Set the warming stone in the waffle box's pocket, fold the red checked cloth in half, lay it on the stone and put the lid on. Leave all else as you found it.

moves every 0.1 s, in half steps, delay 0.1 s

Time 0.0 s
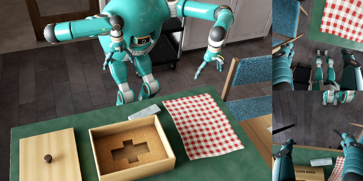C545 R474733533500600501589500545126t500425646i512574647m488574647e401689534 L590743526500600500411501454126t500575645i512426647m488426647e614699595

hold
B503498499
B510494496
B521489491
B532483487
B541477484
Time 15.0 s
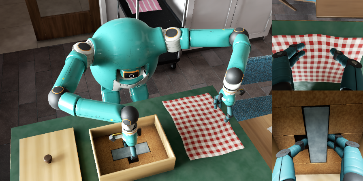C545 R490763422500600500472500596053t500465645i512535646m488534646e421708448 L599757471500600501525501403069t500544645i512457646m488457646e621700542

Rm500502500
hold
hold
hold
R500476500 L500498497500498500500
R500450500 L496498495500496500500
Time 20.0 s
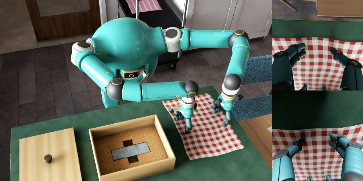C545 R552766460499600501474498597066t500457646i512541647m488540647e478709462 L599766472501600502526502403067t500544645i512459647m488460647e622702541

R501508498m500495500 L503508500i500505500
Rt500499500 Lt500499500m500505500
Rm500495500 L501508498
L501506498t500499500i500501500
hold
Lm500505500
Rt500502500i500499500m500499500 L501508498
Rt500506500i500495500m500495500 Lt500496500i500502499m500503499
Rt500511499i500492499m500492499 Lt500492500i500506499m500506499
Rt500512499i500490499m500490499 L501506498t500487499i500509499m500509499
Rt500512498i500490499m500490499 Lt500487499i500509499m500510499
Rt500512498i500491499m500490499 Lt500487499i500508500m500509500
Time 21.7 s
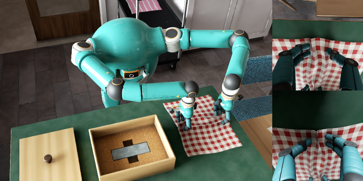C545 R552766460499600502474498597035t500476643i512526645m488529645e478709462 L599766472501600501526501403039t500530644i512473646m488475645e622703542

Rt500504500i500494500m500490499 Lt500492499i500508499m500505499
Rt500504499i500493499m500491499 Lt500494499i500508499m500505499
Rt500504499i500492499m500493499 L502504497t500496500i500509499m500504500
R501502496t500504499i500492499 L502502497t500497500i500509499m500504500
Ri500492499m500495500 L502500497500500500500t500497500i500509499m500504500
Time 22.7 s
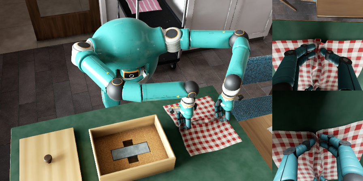C545 R552766460499600501474498597010t500486642i512513644m488514644e478709462 L600766472501600503526502403010t500514643i512487644m488488644e622703541

Rt500503500i500497500m500496500 Lt500496499i500504499m500504499
Rt500504499i500497499m500495499 Lt500496499i500504499m500504499
Ri500497500 Lt500496499i500504499m500504499
Rt500503500i500497500m500495499
Rt500503500 Lt500496499
Ri500497499 Li500504499m500503499
R500500500t500504499i500496499m500495499 L500498500m500504499
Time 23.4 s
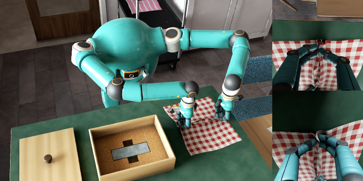C545 R552766460499600501474499597001t500491643i512509645m488509645e478709462 L600766472501600503526502403002t500510643i512491644m488492644e622703541

R500494500t500504499m500495499 L500492500
R500482500 L500482500
R500468500t500504499i500496499m500495499 L500468500t500496499m500504499
R500456500 L500456500t500496499i500503500
R500448500t500505499i500495499 L500448500t500496499i500503500m500504499
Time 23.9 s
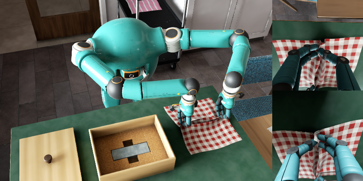C545 R552761460499600501474499597000t500491643i512508645m488507645e478707462 L600761472501600503526502403000t500509643i512493644m488494644e622702541

R500448500t500505498m500495498 L500448500
R500456500t500506498 L502456501t500495498i500504499m500504499
R500470500i500495498 L500470500m500504499
R500486500
Rm500494498 L500498500
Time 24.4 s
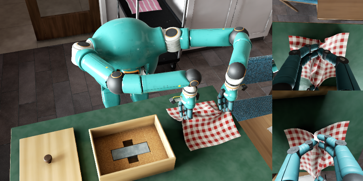C545 R552750460499600501474499597000t500492644i512507645m488506645e478701463 L600750472501600502526502403000t500509643i512494645m488495645e621699541

Rt500506497 Lm500504498
hold
Ri500494498 Li500504498
R500488500497500500500 L500488500497500500500
R502464501494502498500 L497466500493502500500
R504436501490502497500t500507497e500454513 L496438499487502497500i500504499
R504412498485502496500 L495414496482502497500
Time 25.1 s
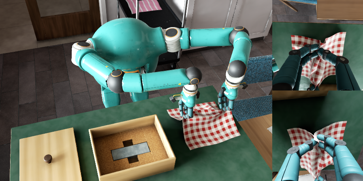C545 R552747460500600499475501597000t500492644i512506645m488506645e479699464 L599747472501600500525500403000t500509643i512494644m488495645e621698542

R504398495482502494500 L499400494482500497500
R503392492480500493500 L502392491481500495500t500494498m500504499
R500392487479500494500 L500392487481500495500e491470498
R495392484479500494500 L494392485481500495500
R481400475481498495500 L480400477481500495500i500505498m500505498
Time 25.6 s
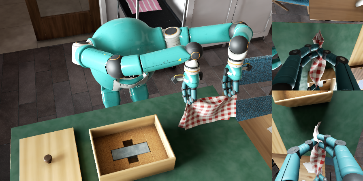C545 R553720458504598483476518595000t500492644i512506645m488506645e479683470 L599720470504598483524482405000t500509643i512494645m488495645e620691544

R461414462481498495500e460450502 L460414464481498495500
R439436448482500497500 L439436451484498495500t500493497
R422462440487500497500 L421462442486498495500
R413484436491498498500 L412484437490500497500
R410496433494498498500 L409498438492500497500e460482434
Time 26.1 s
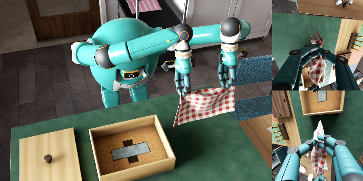C545 R541700447508594467476534591000t500492644i512506645m488506645e467672468 L587700459509594468524467409000t500509644i512495645m488495645e613685532

R410502436494500498500 L409502438494498498500
R409502438494500498500e408508469 L408502439493498500500
R409502438494500498500e407508476 L408504439493500500500
R409504438493500500500e411512482 L408504439494500498500
R410502436493498500500e415516485 L408502439492500497500
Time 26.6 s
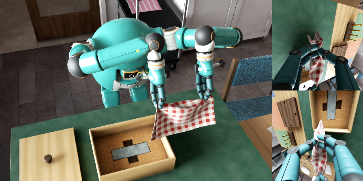C545 R516700429511592462476540589000t500492644i512506645m488506645e441675458 L562700442511592462524461411000t500509644i512495645m488495645e600681513

R409502435494498498500e416518491 L408502439491500498500
R410502436494500498500e420518496 L408502439493500500500
R409504438493500500500e424518500 L408502439493498500500
R409502438493500500500e426518504 L409502438493498500500
R410502436494500498500e431520508 L411504439491500498500
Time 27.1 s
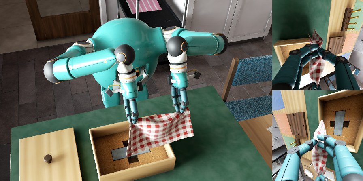C545 R491701412512589456476546586000t500492644i512506645m488506645e419679457 L537700426512589457524455414000t500508644i512495645m488495645e579678498

R420516443494500498500e435524508 L417518447
R434540454e442530506 L433542459494500498500
R458564473497498500500e451532505 L458564473
R482580491 L483582489
R495584506 L495584506
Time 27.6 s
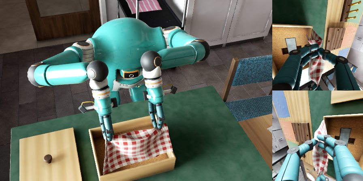C545 R472709399514587452476550583000t500492644i512506645m488506645e403686458 L518709413514587452524450417000t500509644i512495645m488495645e561681489

R497576518 L495574519
R492568527503500500500 L491566528502500501500
R489562534506500502500 L490560535506500502500
R489556540510500503500 L489556540512500504500
R487554543515500504500 L489554544516500505500
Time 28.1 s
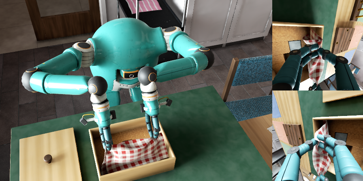C545 R470728405513588454475548584000t500492644i512506645m488506645e395694459 L516728418514587453524451416000t500508644i512495645m488495645e568690487

R486552545516500505500 L487552546516500505500
R485552546518500506500e485506506 L487552546518500506500
R486552545518500506500e489506504 L486552545518500506500
R487552546519500505500e489508504 L486552545519500505500
R488550541516500505500 L488548541518500503500
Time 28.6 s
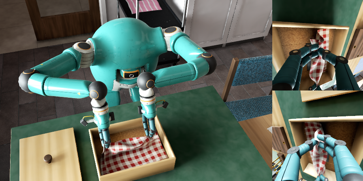C545 R466743417509594467474535590000t500492644i512506645m488506645e391697461 L512743431509594467526466410000t500508644i512495645m488495645e571697487

R489540534515500504500 L490538535513500503500
R492526524510500503500 L493526525508500503500
R497512510
L499502502502500501500
hold
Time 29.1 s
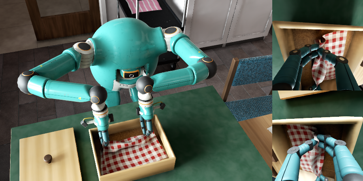C545 R464752425506597477473524593000t500492644i512506645m488506645e389699461 L510752439507597476527475407000t500508644i512495645m488495645e572702486

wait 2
Rt500505498i500497499m500496499 Lt500496498i500503499m500503499
Rt500497500i500505500m500505500 Lt500503500i500495500m500495500
Rt500488501i500514501m500514501 Lt500512501i500486501m500485501
Rt500485502i500516501m500517501 Lt500515502i500483502m500482502
Rt500487502i500513501
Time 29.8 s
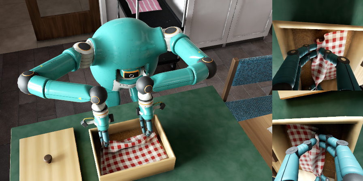C545 R464752425506597477473524593011t500485644i512513646m488513646e390699461 L510752439506597477527476407010t500515644i512487646m488488645e572701486

hold
Li500497500m500497500
Rt500499500
hold
hold
R498476506 L499476504
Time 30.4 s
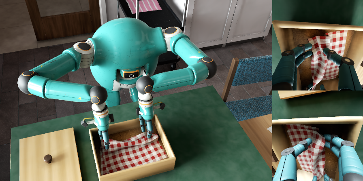C545 R464752425506597477473524593030t500476646i512523646m488523647e390699461 L510752439506597477527476407029t500524646i512477647m488477647e572701486

R496450512 L499450512
R491424518500502500500 L503424520
R485416519501506498500t500496500i500504500m500504500 L510414526503500500500
R475432509505518496500t500488500i500512500m500512500 L542422527506500499500
R462460496508530496500t500488500i500512500m500512500 L573440526507500500500
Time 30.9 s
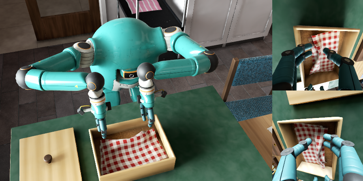C545 R462735429507597477476524594034t500474646i512525647m488525647e388694463 L512735443506597478527477407030t500524646i512477647m488477647e573694488

R459482488509534495500i500509500 L596458523510500503500e571480545
R455494486509536495500e478494519 L606468523510500503500e576472556
R455500486508536496500 L609472523510500503500e570474559
R457500484508536496500 L606472523510500503500
R457502484510536497500 L604476522512500501500e554490554
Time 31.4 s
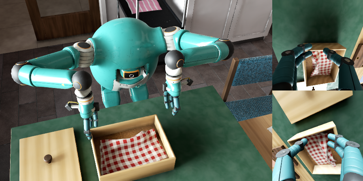C545 R450732426505598483509517598055t500464646i512535647m488536647e383692468 L538725450504599486528486405030t500524646i512477647m488477647e590687500

R455500483510536497500 L597476519512500501500e545486553
R457500484508536496500 L576480516509500502500e532490540
R457500484507536498500 L550486511504500501500e520496526
R457502484508536499500 L526496505e509498512
R455500483508536499500
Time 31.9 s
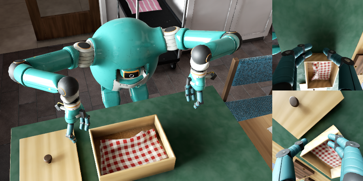C545 R438732422503599490542508591055t500463646i512535647m488536647e379693471 L558720454502600493528493404030t500524646i512477647m488477647e602685512

R457500484507536500500 L500500500
R457500484507536500500
R457502484507536500500
R455506483506536499500
R452510483504536501500
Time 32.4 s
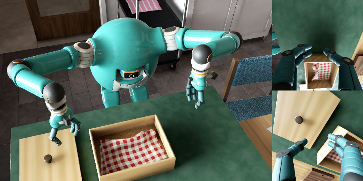C545 R426732418501600496570502572055t500463646i512535647m488536647e377693473 L559720454502600493528493404030t500524646i512477647m488477647e602685513

R449516484504536501500
R448522483504536501500
R448526483503536500500
R449530481502536501500
R451534482500534500500
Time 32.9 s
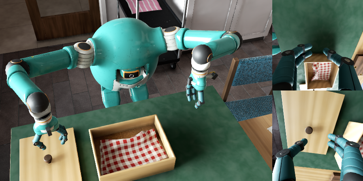C545 R412738414500600500590500544055t500463646i512535647m488536647e374695475 L559720454502600493528493404030t500524646i512477647m488477647e602685513

R458528485500526500500
R470520490500518500500
R486510495
hold
hold
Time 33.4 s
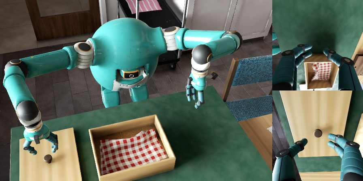C545 R404743411500600500596500528055t500463646i512535647m488536647e372697477 L559720454502600493528493404030t500524646i512477647m488477647e602685513

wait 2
R502518501
R502536501e498498503
R500548500500502500500
R500548500t500503500i500497500m500497500
R499548502t500505499
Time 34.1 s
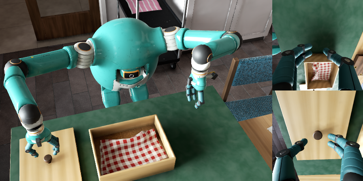C545 R405749411500600500596500528055t500463646i512535647m488536647e372697478 L559720454502600493528493404030t500524646i512477647m488477647e602685513

R498544499t500503500
R500540500t500505499i500496499m500496499
R500532500t500499500i500499500m500499500
R500518500t500499500
hold
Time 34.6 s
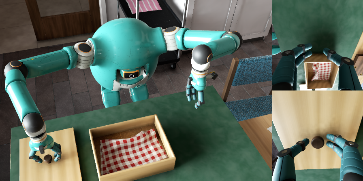C545 R404761411500600500596500527046t500468645i512531646m488532646e371699478 L559720454502600493528493404030t500524646i512477647m488477647e602685513

hold
hold
Rt500505500i500495500m500495500
hold
Ri500495500m500495500
Rt500505500i500495500m500495500
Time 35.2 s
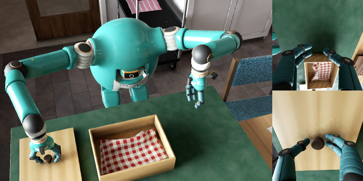C545 R405761411500600500596500528041t500471645i512528647m488529647e371699478 L559720454502600493528493404030t500524646i512477647m488477647e602685513

Rt500505500i500495500m500495500
Ri500495500m500495500
Rt500504500i500495500m500495500
Rt500504500i500495500m500495500
Rt500504500i500495500m500495500
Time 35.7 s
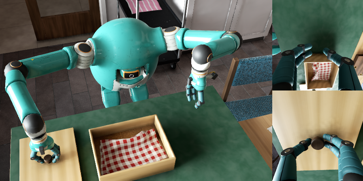C545 R405761411500600500596500527028t500477645i512522647m488522647e371699478 L559720454502600493528493404030t500524646i512477647m488477647e602685513

Rt500504500i500495500m500495500
Rt500499500i500495500m500495500
Ri500495500m500495500
Ri500495500m500495500
Ri500495500m500495500
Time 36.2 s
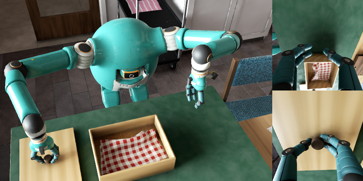C545 R405761411500600500596500527021t500477646i512515647m488515647e371699478 L559720454502600493528493404030t500524646i512477647m488477647e602685513

Rt500504499i500497499m500497499
Rt500513496i500492496m500491496
Rt500521492i500486493m500485493
Rt500522490i500484492m500483492
R502482501t500520491i500483493m500484493
R502458501i500485494m500484493
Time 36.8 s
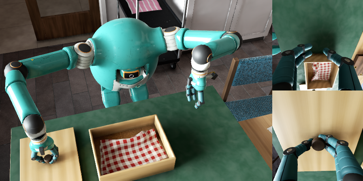C545 R404762411500600500596500527009t500484644i512510645m488510645e371699478 L559720454502600493528493404030t500524646i512477647m488477647e602685513

R500428500t500516493m500484493
R500400500i500487495
R502384501
R506382502500496500500
R523408503500488500500
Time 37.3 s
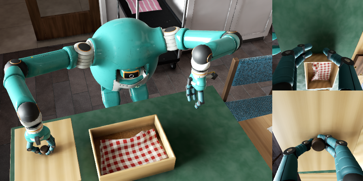C545 R405742411500600500596500528007t500485643i512508645m488510645e372696477 L559720454502600493528493404030t500524646i512477647m488477647e602685513

R551450506500474500500e523482483
R567482508500466500500
R573494511499462502500
R573498511499462502500
R571496509500462500500
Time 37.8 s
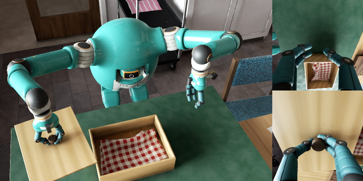C545 R417730413500600500587500549007t500485643i512508645m488510645e378693472 L559720454502600493528493404030t500524646i512477647m488477647e602685513

R571496509501462498500
R573496511500462500500
R573496511500464500500
R571496509500464500500
R571496509500462500500e538496476
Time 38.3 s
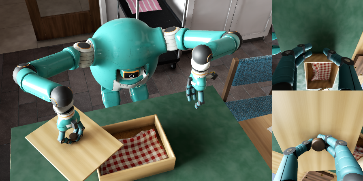C545 R437730415500600500565500576007t500485643i512508645m488510645e386693465 L559720454502600493528493404030t500524646i512477647m488477647e602685513

R571496509500462500500e543490477
R573496511500462500500
R573496511500462500500
R571494509500462500500
R570494511500464500500
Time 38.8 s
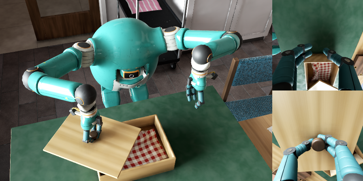C545 R456730417500600500534500594007t500485643i512508645m488510645e398692458 L559720454502600493528493404030t500524646i512477647m488477647e602685513

R570496511500464500500
R571496509500462500500
R571496509500462500500e557496486
R571496509498462499500e557492488
R568498510498464499500
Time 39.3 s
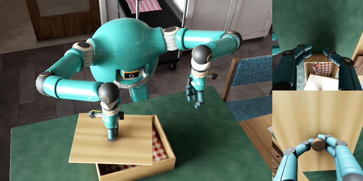C545 R475730419499600500499500600007t500485643i512508645m488510645e413692453 L559720454502600493528493404030t500524646i512477647m488477647e602685513

R565502510500466500500
R552512507500474500500
R529526505500486500500
R509528502500494500500
hold
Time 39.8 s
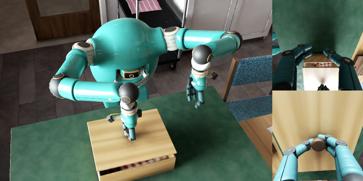C545 R490734421500600500473500596007t500485643i512508645m488510645e425694450 L559720454502600493528493404030t500524646i512477647m488477647e602685513

hold
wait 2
R500496500
hold
R502502501503500500500
R500506503504500498500
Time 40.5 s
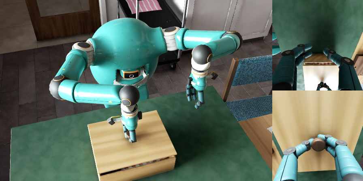C545 R490736421500600500472500596007t500485643i512508645m488510645e424695450 L559720454502600493528493404030t500524646i512477647m488477647e602685513

R499508502504502498500
R498506499
R500508500
R502508501
R500508500
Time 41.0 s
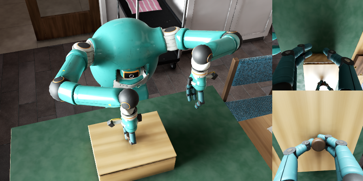C545 R490739421501600503473498596007t500485643i512508645m488510645e424697450 L559720454502600493528493404030t500524646i512477647m488477647e602685513

R500508500
R499508502
R499506502
R500506500
R500506500
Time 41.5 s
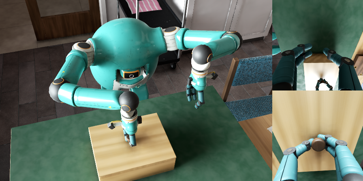C545 R490742421501600502473498596007t500485643i512508645m488510645e423698449 L559720454502600493528493404030t500524646i512477647m488477647e602685513

hold
hold
R500496500
hold
hold
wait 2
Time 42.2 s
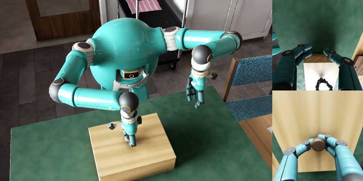C545 R490742421501600503473498596007t500485643i512508645m488510645e423699449 L559720454502600493528493404030t500524646i512477647m488477647e602685513

R500500500t500508497i500493497m500492497
Rt500501500i500499500m500499500
Rt500498500i500501500m500501500
Rt500497500i500503500m500503500
Rt500497500i500504500m500504500
Rt500491501i500514501m500512501
Rt500479502i500526501m500523501
Rt500476502i500527501m500525501
Rt500478501i500524500m500522500
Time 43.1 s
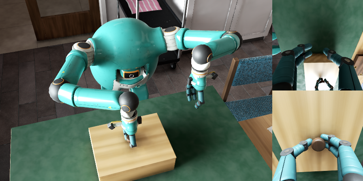C545 R490742421501600502473498596029t500475644i512520646m488521646e423699449 L559720454502600493528493404030t500524646i512477647m488477647e602685513

Rt500485500i500509500m500506500
Ri500498500m500497500
Ri500493501
R500494500t500507501i500495501
R500480500t500512500i500496500m500497500
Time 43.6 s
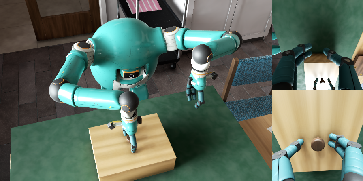C545 R490742421501600502473498596068t500452645i512537646m488536646e423699449 L559720454502600493528493404030t500524646i512477647m488477647e602685513

R502460501t500512500
R500444503t500510499i500490499m500491499
R497434510t500502500i500499500m500499500e504458511
R492432524t500506500i500496500m500496500e495444516
R488436536t500500501i500504501m500503501e483438522
